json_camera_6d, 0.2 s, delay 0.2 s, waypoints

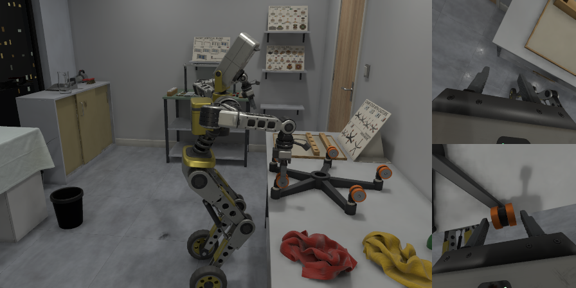R 267 126 1343, -1 95 31, -14 31 -94, 68. L 252 -253 2249, 37 87 33, 12 31 -94, 62. Base. Camera 634, 0 -95 -31
{"right": {"position": [0.267, 0.126, 1.343], "rotation": [0.990, 0.049, -0.129, -0.138, 0.306, -0.942], "gripper": 0.068}, "left": {"position": [0.252, -0.253, 2.249], "rotation": [0.922, -0.387, -0.004, 0.124, 0.305, -0.944], "gripper": 0.062}, "base": [0.000, 0.000, 0.000]}

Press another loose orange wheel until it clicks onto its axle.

{"right": {"position": [0.268, 0.145, 1.351], "rotation": [0.989, 0.050, -0.138, -0.146, 0.306, -0.941], "gripper": 0.002}, "left": {"position": [0.251, -0.253, 2.249], "rotation": [0.922, -0.387, -0.004, 0.124, 0.305, -0.944], "gripper": 0.062}, "base": [0.000, 0.000, 0.001]}
